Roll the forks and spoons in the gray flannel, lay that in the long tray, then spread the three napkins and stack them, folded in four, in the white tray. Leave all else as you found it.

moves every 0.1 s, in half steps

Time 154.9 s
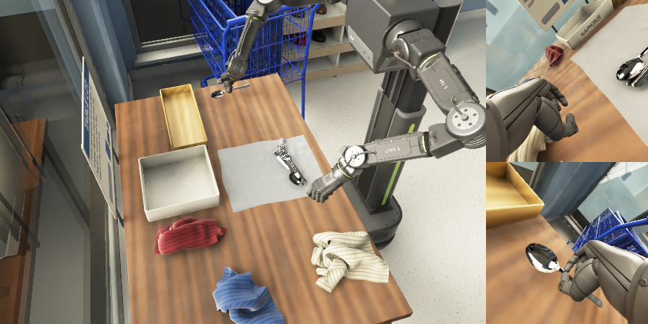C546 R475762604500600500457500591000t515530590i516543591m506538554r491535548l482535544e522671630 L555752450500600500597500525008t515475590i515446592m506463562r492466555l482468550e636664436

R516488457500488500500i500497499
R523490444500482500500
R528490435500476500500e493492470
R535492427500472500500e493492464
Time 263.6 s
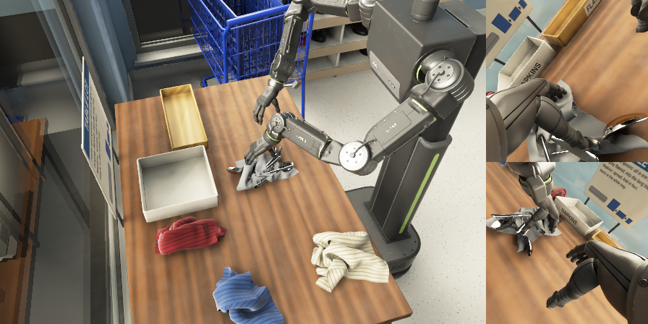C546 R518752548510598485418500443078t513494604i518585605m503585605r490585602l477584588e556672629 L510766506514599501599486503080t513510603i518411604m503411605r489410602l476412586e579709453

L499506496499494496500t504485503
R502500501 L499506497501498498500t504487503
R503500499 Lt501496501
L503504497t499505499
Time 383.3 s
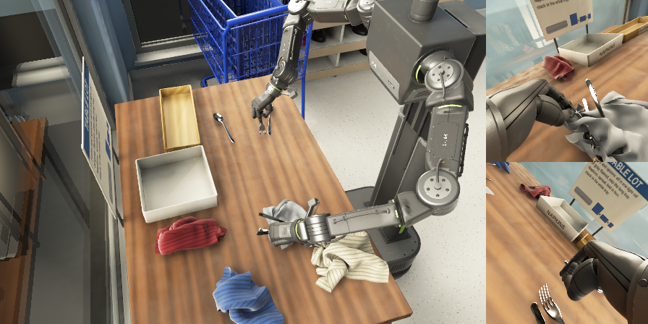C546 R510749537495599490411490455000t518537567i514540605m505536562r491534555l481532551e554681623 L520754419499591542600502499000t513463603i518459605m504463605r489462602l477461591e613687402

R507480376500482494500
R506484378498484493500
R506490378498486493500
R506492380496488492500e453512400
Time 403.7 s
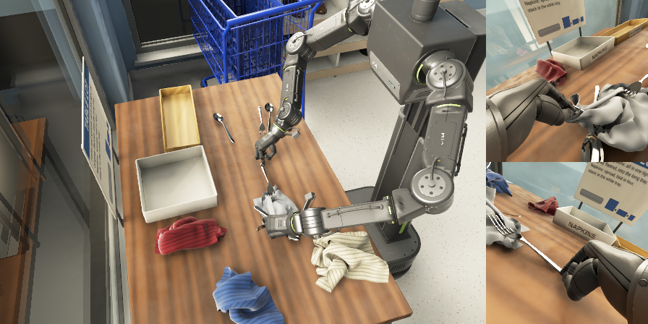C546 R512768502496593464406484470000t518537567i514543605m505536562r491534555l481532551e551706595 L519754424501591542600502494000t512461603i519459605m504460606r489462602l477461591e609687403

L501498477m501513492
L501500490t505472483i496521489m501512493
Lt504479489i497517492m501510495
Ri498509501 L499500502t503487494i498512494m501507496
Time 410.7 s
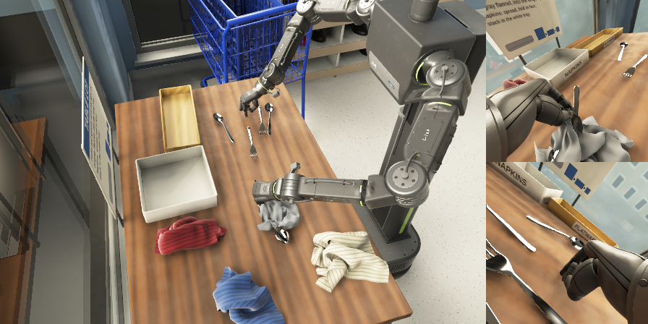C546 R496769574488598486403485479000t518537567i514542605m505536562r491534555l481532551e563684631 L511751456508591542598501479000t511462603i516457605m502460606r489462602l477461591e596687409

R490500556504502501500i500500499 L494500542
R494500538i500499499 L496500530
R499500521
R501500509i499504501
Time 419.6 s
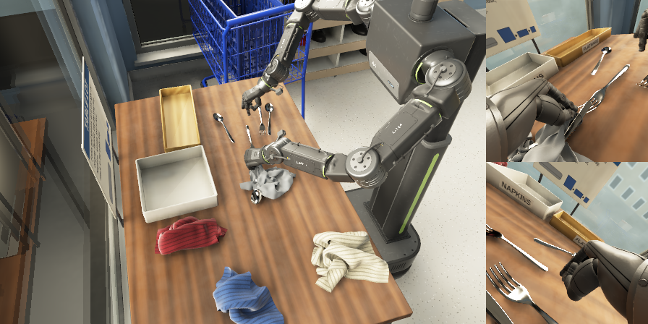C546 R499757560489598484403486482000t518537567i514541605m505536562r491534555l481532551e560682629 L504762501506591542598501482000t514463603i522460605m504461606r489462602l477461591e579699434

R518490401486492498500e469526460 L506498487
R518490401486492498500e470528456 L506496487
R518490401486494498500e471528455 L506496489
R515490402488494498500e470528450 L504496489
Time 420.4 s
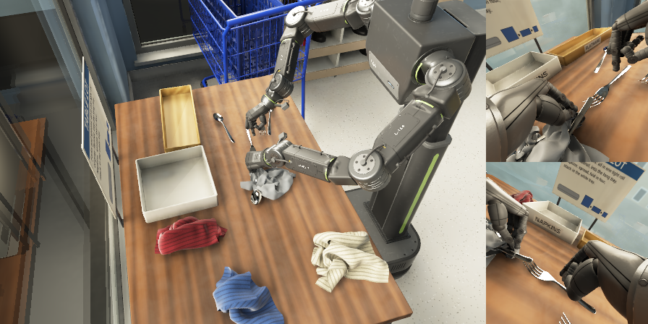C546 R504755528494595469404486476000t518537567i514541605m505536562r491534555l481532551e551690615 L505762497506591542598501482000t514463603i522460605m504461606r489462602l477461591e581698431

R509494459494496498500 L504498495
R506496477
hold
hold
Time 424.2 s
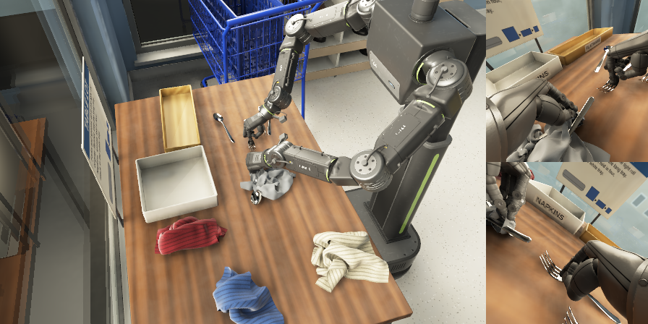C546 R500767533489598482404485475000t518537567i515539604m505536562r491534555l481532551e551695610 L505762497506591542598502482000t514463603i522460605m504461606r489462602l477461591e581698430

R493510559i499504501
R494510557
R492510556
R493508554i499505501
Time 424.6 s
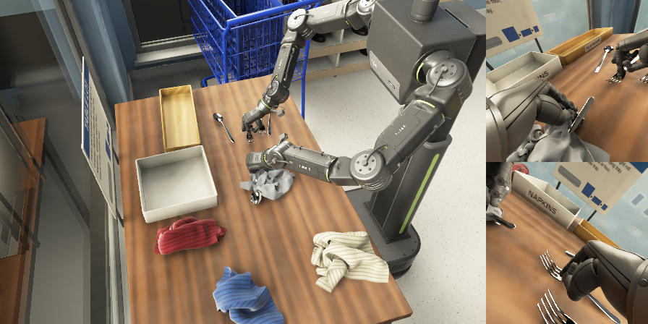C546 R499768541489598482404485475000t518537567i515539604m505536562r491534555l481532551e553693615 L505762497506591542598502482000t514463603i522460605m504461606r489462602l477461591e581698430

R493508553i499504501
R496508545
R498508533
R499508521
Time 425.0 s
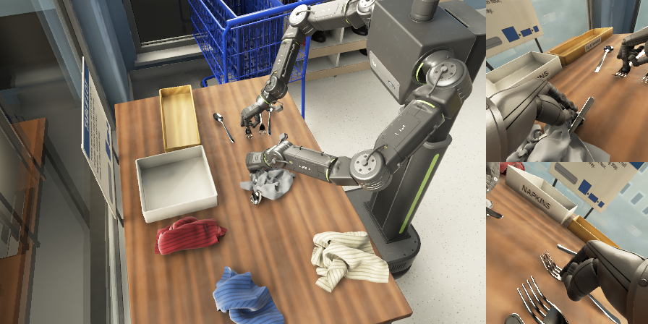C546 R498768547489598482404485475000t518537567i515539604m505536562r491534555l481532551e555691619 L505762497506591542598502482000t514463603i522460605m504461606r489462602l477461591e581698430

hold
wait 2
R501504503
R503498503i499505501
R504484501
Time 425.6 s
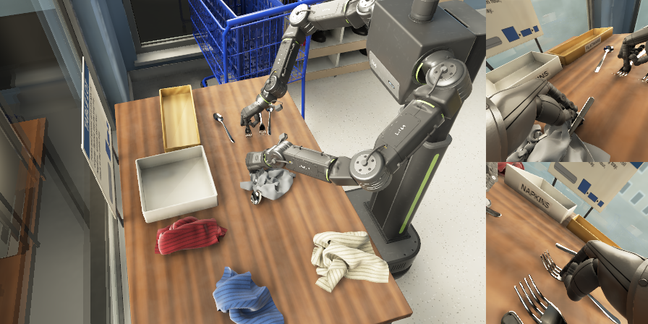C546 R498767548489598482404485475000t518537567i515540604m505536562r491534555l481532551e555690620 L505762497506591542598501482000t514463603i522460605m504461606r489462602l477461591e581698430

R503470497e492480506
R504458487i499503501
R508456475498500499500i500501500
R514462456494498498500i500499500
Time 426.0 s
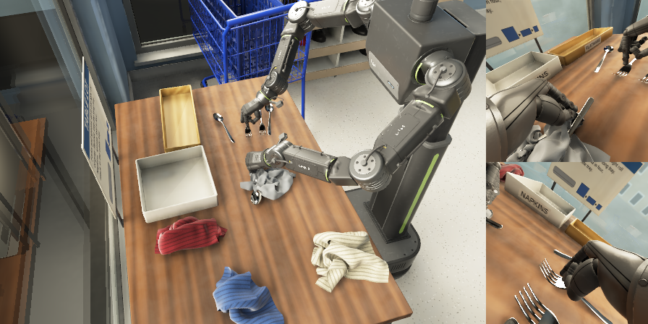C546 R499761546490598482404485475000t518537567i514541605m505536562r491534555l481532551e554687621 L505762497506591542598501482000t514463603i522460605m504461606r489462602l477461591e581698430

R518470439492498498500
R522480419489498496500
R524488407487498496500
R527494399487498496500e476528446
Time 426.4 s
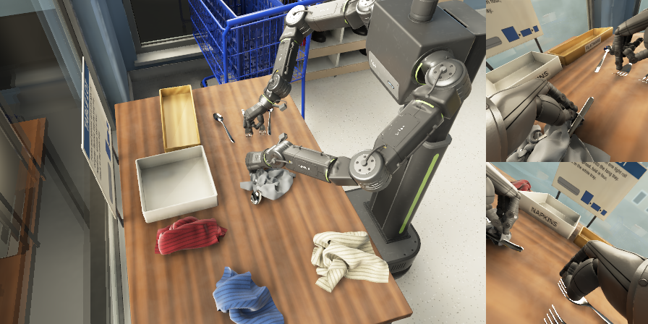C546 R502758532492597476404486475000t518537567i514540605m505536562r491534555l481532551e552689616 L505762497506591542598501482000t514463603i522460605m504461606r489462602l477461591e581698430

R527494399486498498500e477528442
R527496406486498498500
R523496417488498498500
R519496437491498497500
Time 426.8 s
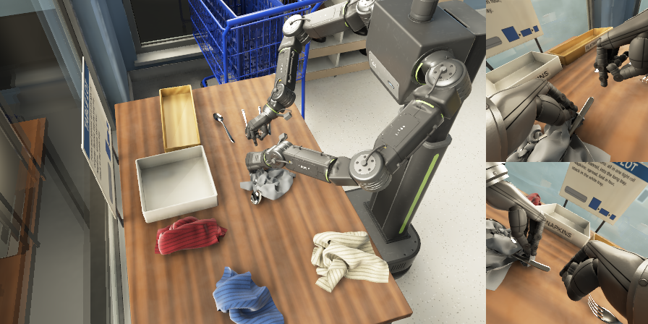C546 R506758517494595469404486475000t518537567i514540605m505536562r491534555l481532551e549694607 L505762497506591542598501482000t514463603i522460605m504461606r489462602l477461591e581698430

R512496456
R507498477496500499500
hold
hold
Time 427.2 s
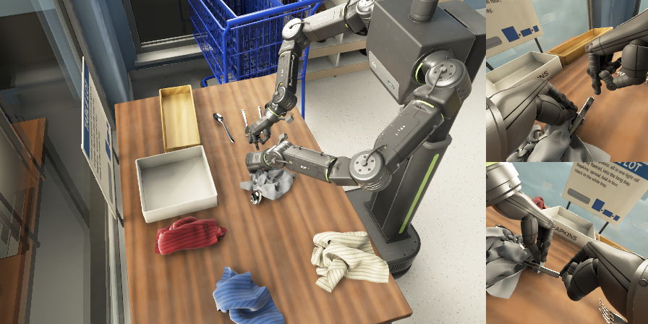C546 R507758513495594467404486475000t518537567i514540605m505536562r491534555l481532551e548696604 L505762497506591542598501482000t514463603i522460605m504461606r489462602l477461591e581698430

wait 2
R501500496
R500502494
R498506487
R495510482
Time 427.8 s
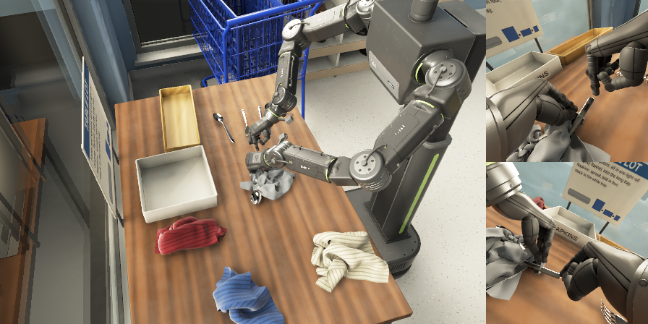C546 R506758512495594467404486475000t518537567i514540605m505536562r491534555l481532551e548697603 L505762497506591542598501482000t514463603i522460605m504461606r489462602l477461591e581698430

R494514479
R496516480
R498518487 L503500499
R501518492 L503500497
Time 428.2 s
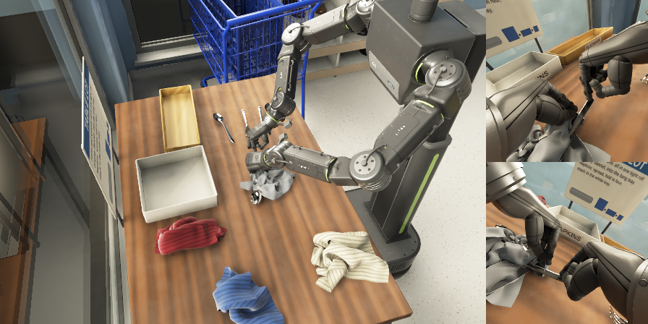C546 R505761509495594467404486475000t518537567i514540605m505536562r491534555l481532551e547699599 L505762497506591542598501482000t514463603i522460605m504461606r489462602l477461591e581698430

R501520498 L503502497
R502520501e501506492 L503502497
R502520501e501506492 L505502497
R502520501e501506492 L505502497
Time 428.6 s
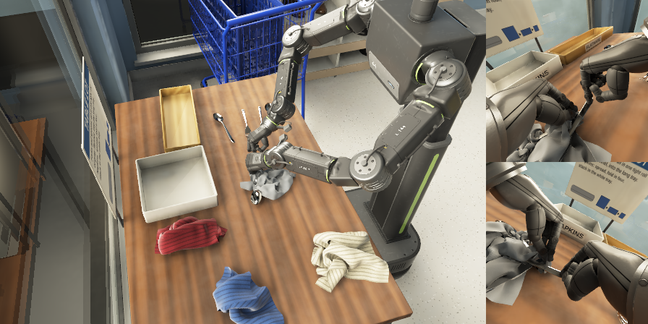C546 R505764508495594467404486475000t518537567i514540605m505536562r491534555l481532551e548700598 L505762496506591542598501482000t514463603i522460605m504461606r489462602l477461591e581698430

R503520499 L503502497
R503520499 L503502497
R502520501
R502518501i500501500 L503500499
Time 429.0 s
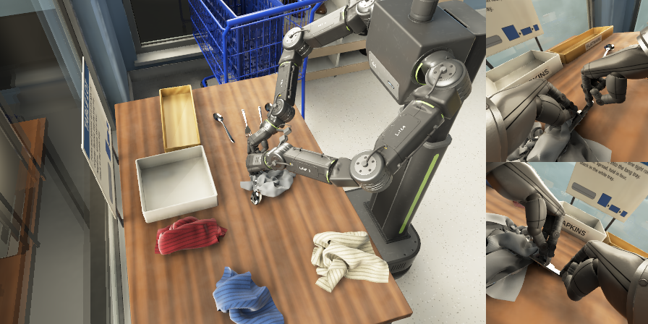C546 R505768508495594467404486475000t518537567i515540604m505536562r491534555l481532551e548702597 L505763496506591542598501482000t514463603i522460605m504461606r489462602l477461591e582698430

R502516501 L503500499
R502516501i500501500
Ri499503501 Lt501484492m500506496
Ri499504502 Lt501480490i494512494m500507496
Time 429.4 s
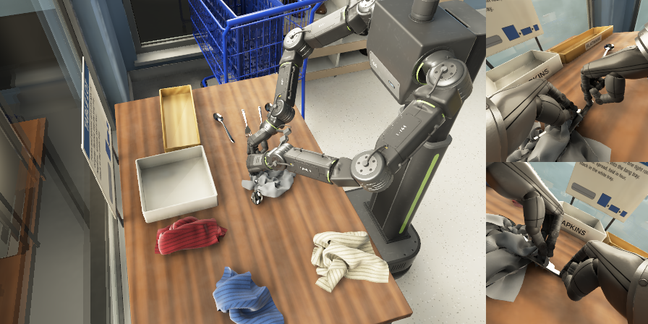C546 R505768508494594466404485475000t518537567i515539604m505536562r491534555l481532551e549702596 L506763495506591542598502482000t514463603i522460605m504462606r489462602l477461591e582698430

R504516501 Lt501481491
Ri499503501 Lt501486494i495510495m501505497
Li497512495
hold
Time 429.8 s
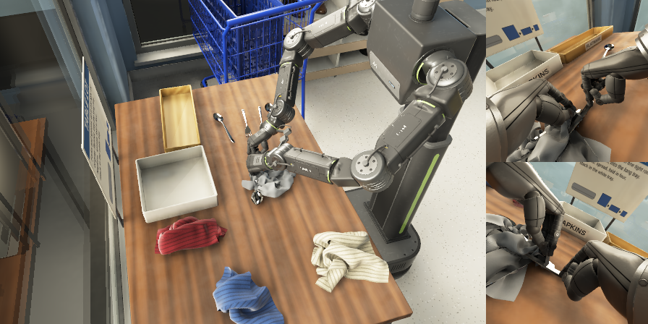C546 R505768508494594466404485475000t518537567i515538604m505536562r491534555l481532551e549702596 L506763495506591542598502482000t513462603i519458605m502461606r489462602l477461591e582698430

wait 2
L498500499
Ri499504501
hold
Ri499505502
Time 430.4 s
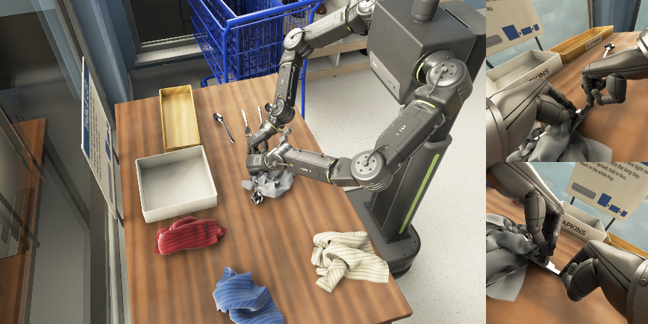C546 R505768508494594466404485475000t518537567i515538604m505536562r491534555l481532551e549702596 L505763495506591542598502482000t513462603i520459605m503461605r489462602l477461591e581698430

hold
hold
Ri499506502
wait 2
Ri499507502 L501498498e497492497
L502496494
Ri498508502 L504492487
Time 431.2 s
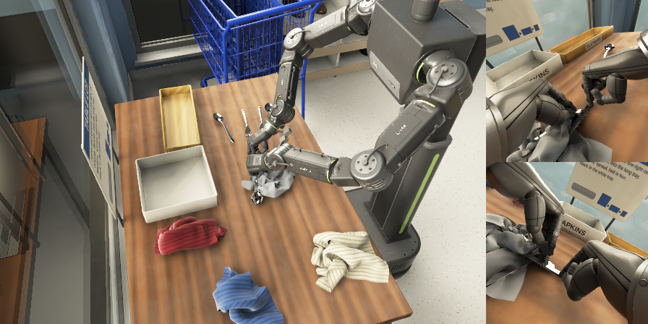C546 R505768508494594466404485475000t518537567i515539604m505536562r491534555l481532551e549702596 L505763495506591542598502482000t513462603i520459605m503461605r489462602l477461591e581697430

L507490479t502486494
L509486473t502482491i496514493m502507496
L509486472t503478488i496516492m502508495
Ri498508502 L509484472t504475486i496518491m502509495
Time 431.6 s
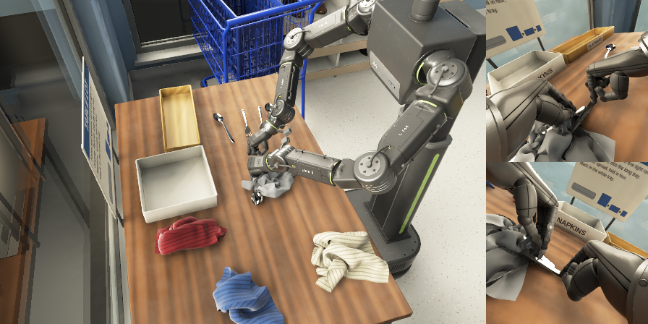C546 R505768508494594466404485475000t518537567i515539604m505536562r491534555l481532551e549702596 L507761491506591542598502482000t513462603i519459605m503461605r489462602l477461591e583696426

Ri498509502 L509486472t503479489i496516492m502508496
L507486471t503486493i498513494m502506497
L507488471t502487494
L509488472t503486494
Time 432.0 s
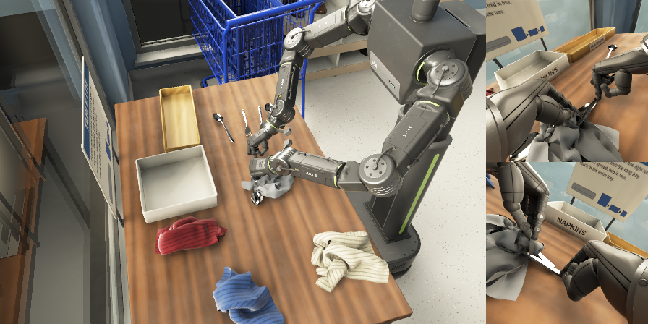C546 R505768508494594466404485475000t518537567i515539604m505536562r491534555l481532551e549702596 L508759486506591542598502482000t511462603i517458605m503461606r489462602l477461591e585694423

L509490472t503486494
Ri498509503 L509492472
L509492472t504481491i500516493m501508495
Ri498510502 L510494470t504484493i500515494m501507496
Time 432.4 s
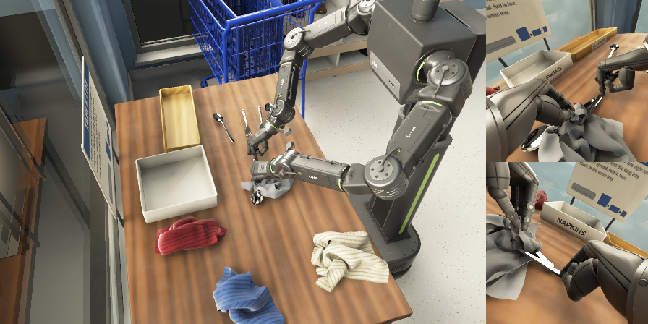C546 R505768508494594466404485475000t518537567i515539604m505536562r491534555l481532551e549702596 L510757482506591542598502482000t511463603i516458606m503461606r489462602l477461591e587692419

L510494470t504485493i500514494
Ri498512503 L510492470t504481491i499516493m501508496
Ri498508503 L508492469t503483492i499514494m499507496e511482480
L509490472t502479490i499515493m498507495
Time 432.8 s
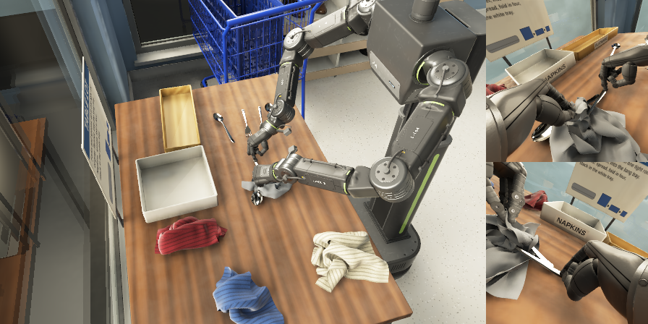C546 R505768508494594466404485475000t518537567i514540604m505536562r491534555l481532551e549702596 L511756477506591542598502482000t513465604i517459605m506462606r489462602l477461591e590690416

L508492469t502483492i499512494m498506496
Ri498509502 L507494473t502481491i499514494
Ri498508502 L505496478t502479490i498515493m499507496
L504496487t502483492i498513494m501506496
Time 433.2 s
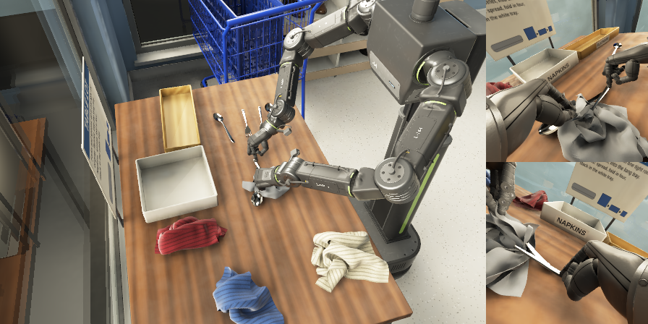C546 R505768508494594466404485475000t518537567i515539604m505536562r491534555l481532551e549702596 L512755472506591542598502482000t513464603i518459605m502462606r489462602l477461591e591688413

Ri498509502 L502498494t502484493
Ri498510503 Lt503480491i498515493m502507496
Lt504477488i500518491m502508495
Lt505474485i499520490m502509494
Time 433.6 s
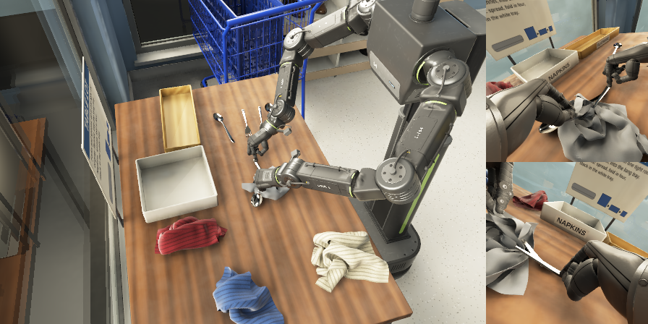C546 R505768508494594466404485475000t518537567i515540604m505536562r491534555l481532551e549702596 L513755471506591542598502482000t512463603i517458605m502461606r489462602l477461591e592688413

Lt505471482i497522488m502511493
Ri498510503 Lt506469481i497522488
Ri498511503 L501498498t506468479i496523487m502512492
Ri498510503 L502498492
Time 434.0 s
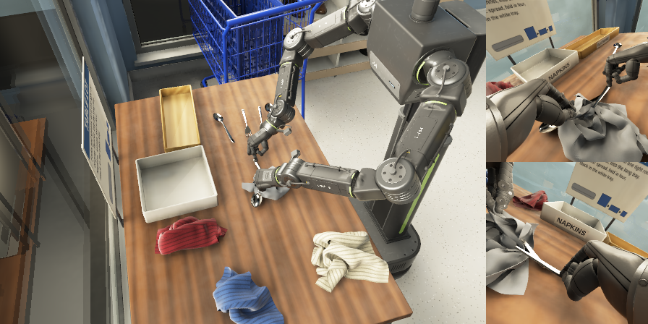C546 R505768508494594466404485475000t518537567i514540604m505536562r491534555l481532551e549702596 L513755471506591542598502482000t513463603i519458605m504461606r489462602l477461591e592688413

Ri498509502 L502498486
L506498477
Ri498511503 L507500466t504475485i497519490m502509494
Ri498513503 L509498461m502510494
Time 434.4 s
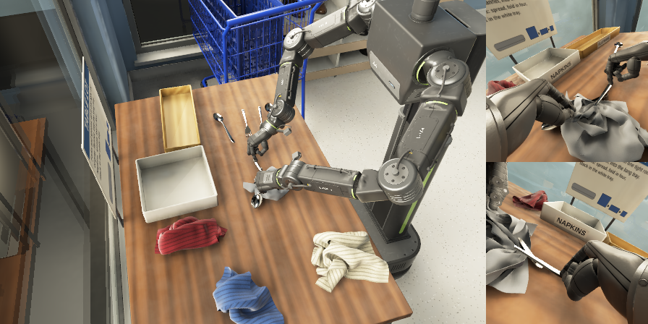C546 R505768508494594466404485475000t518537567i515540604m505536562r491534555l481532551e549702596 L513755468506591542598502482000t513462603i518458605m503461606r489462602l477461591e593687412

Ri498509503 L509498459t504476487i497518491m502509495
L509498459t503480490i498517492m502508496
L509500459t503483492i498515493m501507496
L509500459500500500500t503484493i498514494
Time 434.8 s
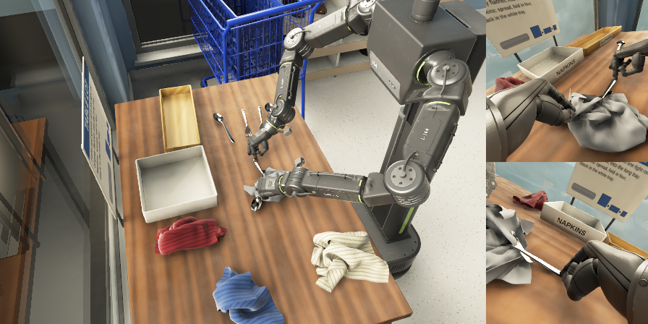C546 R505768508494594466404485475000t518537567i514540605m505536562r491534555l481532551e549702596 L515755462506591542598502482000t512463603i518458605m502462606r489462602l477461591e597687409

L510498457t503481490i498516492
Ri498509502 L512496456t504477487i497518491m502508495
L511496453t504474485i497520490m503509494
Ri499507502 L511496455t505471482i496521488m502511493
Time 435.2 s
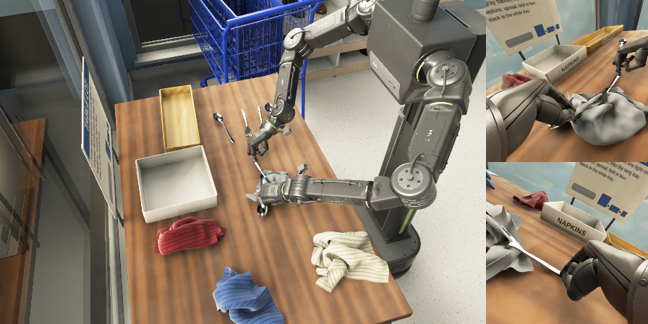C546 R505768508494594466404485475000t518537567i514540604m505536562r491534555l481532551e549702596 L517755455506591542598502482000t513462603i519458605m504461606r489462602l477461591e600686407

Ri498509502 L509498459t505468479i496523487m501512492
Ri499508502 L507498465
Ri498507502 L507498473
Ri499506502
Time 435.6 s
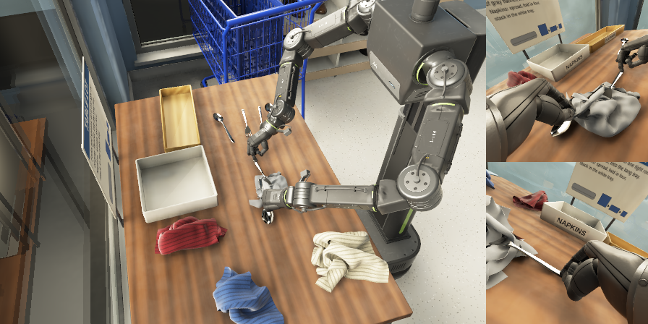C546 R505768508494594466404485475000t518537567i515541604m505536562r491534555l481532551e549702596 L518754450506590542598502482000t513462603i518458605m503460606r489462602l477461591e603686406

Ri499504502
Ri499503501
L500498494
Ri499501501
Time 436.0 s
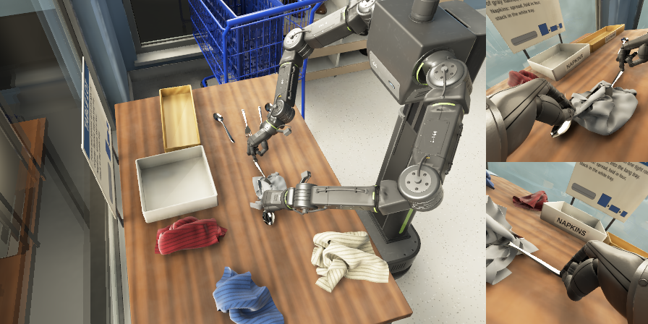C546 R505768508494594466404485475000t518537567i515540604m505536562r491534555l481532551e549702596 L518754449506590542598502482000t513462603i518458606m504460606r489462602l477461591e603686405

Ri499502501
Ri500500501
Ri500499500 L499500496
Ri500499499 L501500492
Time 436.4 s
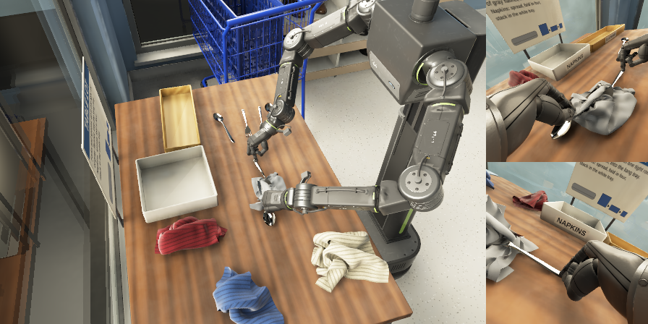C546 R505768508494594466404485475000t518537567i515538604m505536562r491534555l481532551e549702596 L518754448506590542598502482000t513462603i518458606m504460606r489462602l477461591e603686405

Ri500501500 L501500484
Ri499502500 L504498474
L504498468e506494496
Ri499503501 L505498466
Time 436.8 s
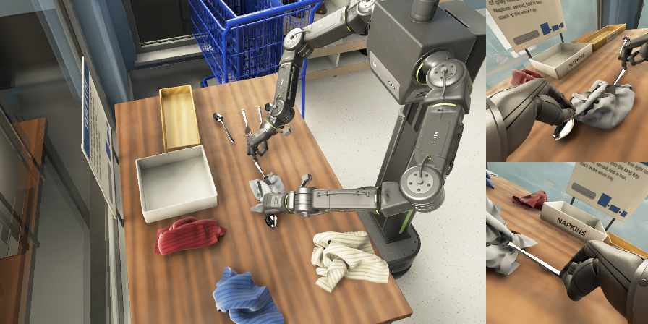C546 R505768508494594466404485475000t518537567i515538603m505536562r491534555l481532551e549702596 L518754445506590542598502482000t513462603i518458606m504460606r489462602l477461591e604686405

Ri499500500 L504498463
Ri499503501 L504500461
Ri500499499 L504500461
Ri500501500 L506500464t505471481i496522488m501512493
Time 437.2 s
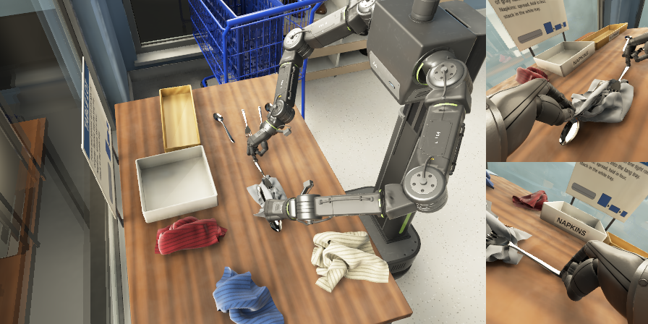C546 R505768508494594466404485475000t518537567i515539603m505536562r491534555l481532551e549702596 L519754439506590542598502482000t513462603i518458606m503460606r489462602l477461591e606686404

Ri500497499 L506500464t504477487i497519491m501510494
Ri500501501 L505498466
Ri500497499 L505498466t502485493i497514494m501508496
Ri500498500 L505498466m501507496
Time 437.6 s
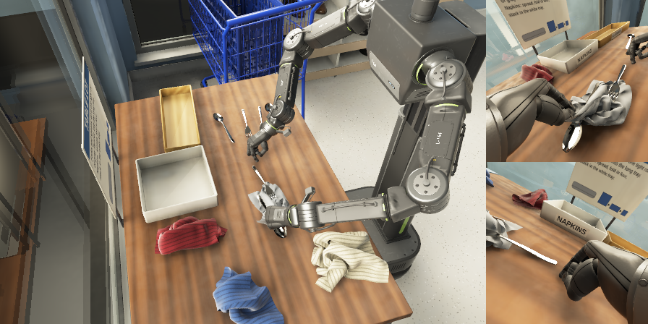C546 R505769508494594467404486475000t518537567i515536602m505536562r491534555l481532551e549702596 L520754433506591542598502482000t513462603i519458605m503461606r489462602l477461591e607686404

Ri500500501 L506500470t502486494i497513494
Ri499500500 L504500476i496512495
Ri500501500 L503500484
Ri500499499
